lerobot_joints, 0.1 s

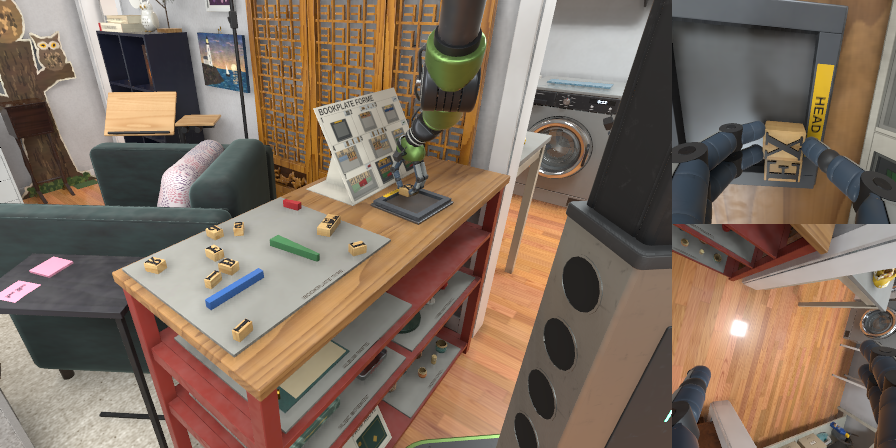R joints 18 -17 125 0 -110 0, 411 -330 200, 59 -19 -78, 75 -24 62, 126, tips 0 -75 146, 12 74 147, -12 74 147. L joints -16 27 46 -42 -56 -104, 639 128 41, 1 1 -100, 76 65 1, 32, tips 0 24 145, 12 -24 146, -12 -24 146. Torso joints 815. Base. Camera -462 428 527, 87 -7 -48, -8 -100 0
{"right_j1.pos": 18.4, "right_j2.pos": -17.0, "right_j3.pos": 125.5, "right_j4.pos": 0.0, "right_j5.pos": -110.1, "right_j6.pos": -0.3, "right_grip.pos": 100, "right_thumb_x.pos": 0.0, "right_thumb_y.pos": -74.9, "right_thumb_z.pos": 145.6, "right_index_x.pos": 11.5, "right_index_y.pos": 73.7, "right_index_z.pos": 146.7, "right_middle_x.pos": -11.5, "right_middle_y.pos": 73.7, "right_middle_z.pos": 146.7, "left_j1.pos": -15.7, "left_j2.pos": 27.2, "left_j3.pos": 45.7, "left_j4.pos": -41.5, "left_j5.pos": -55.5, "left_j6.pos": -104.5, "left_grip.pos": 25, "left_thumb_x.pos": 0.0, "left_thumb_y.pos": 24.2, "left_thumb_z.pos": 145.4, "left_index_x.pos": 11.5, "left_index_y.pos": -24.4, "left_index_z.pos": 146.3, "left_middle_x.pos": -11.5, "left_middle_y.pos": -24.4, "left_middle_z.pos": 146.3, "t1.pos": 814.7, "forward.pos": 0.0, "left.pos": 0.0, "turn_left.pos": 0.0}

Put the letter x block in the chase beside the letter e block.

{"right_j1.pos": 18.4, "right_j2.pos": -17.0, "right_j3.pos": 125.5, "right_j4.pos": 0.0, "right_j5.pos": -110.1, "right_j6.pos": -0.3, "right_grip.pos": 100, "right_thumb_x.pos": 0.0, "right_thumb_y.pos": -74.8, "right_thumb_z.pos": 145.6, "right_index_x.pos": 11.5, "right_index_y.pos": 73.6, "right_index_z.pos": 146.8, "right_middle_x.pos": -11.5, "right_middle_y.pos": 73.6, "right_middle_z.pos": 146.8, "left_j1.pos": -15.7, "left_j2.pos": 28.5, "left_j3.pos": 42.8, "left_j4.pos": -42.3, "left_j5.pos": -54.3, "left_j6.pos": -103.1, "left_grip.pos": 14, "left_thumb_x.pos": 0.0, "left_thumb_y.pos": 23.8, "left_thumb_z.pos": 145.4, "left_index_x.pos": 11.5, "left_index_y.pos": -23.8, "left_index_z.pos": 146.3, "left_middle_x.pos": -11.5, "left_middle_y.pos": -23.9, "left_middle_z.pos": 146.3, "t1.pos": 814.8, "forward.pos": 0.0, "left.pos": 0.0, "turn_left.pos": 0.0}
